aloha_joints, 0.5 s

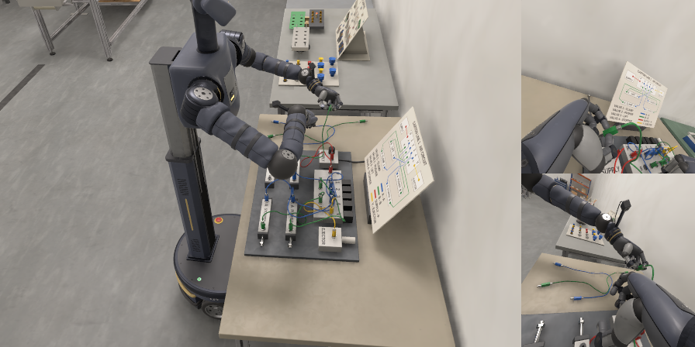R joints 67 24 -93 114 55 -41 35, 365 116 174, -16 24 -96, 41 90 16, 31, tips 17 14 112, 16 77 109, 6 43 74, -10 40 66, -22 39 59. L joints -6 56 -11 110 108 -27 19, 482 221 202, 9 -93 -35, -99 -11 5, 2, tips 18 -34 106, 19 -58 108, 7 -45 62, -10 -43 56, -22 -41 51. Torso joints 781. Base. Camera 508 -1379 1250, -16 73 -66, 98 17 -4
[-0.113, 0.979, -0.186, 1.912, 1.890, -0.471, 0.333, 0.02, 0.018, -0.034, 0.106, 0.019, -0.058, 0.108, 0.007, -0.045, 0.062, -0.010, -0.043, 0.056, -0.022, -0.041, 0.051, 1.175, 0.417, -1.619, 1.992, 0.952, -0.714, 0.606, 0.32, 0.017, 0.014, 0.112, 0.016, 0.077, 0.109, 0.006, 0.043, 0.074, -0.010, 0.040, 0.066, -0.022, 0.039, 0.059, 0.781, 0.000, 0.000, 0.000]

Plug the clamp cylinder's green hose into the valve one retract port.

[-0.116, 0.981, -0.182, 1.914, 1.893, -0.472, 0.333, 0.00, 0.019, -0.042, 0.102, 0.020, -0.050, 0.104, 0.007, -0.045, 0.062, -0.011, -0.043, 0.056, -0.022, -0.041, 0.051, 1.084, 0.344, -1.447, 1.776, 0.860, -0.624, 0.816, 0.17, 0.017, 0.023, 0.106, 0.017, 0.068, 0.107, 0.006, 0.043, 0.074, -0.010, 0.040, 0.066, -0.022, 0.039, 0.060, 0.780, 0.000, 0.000, 0.000]
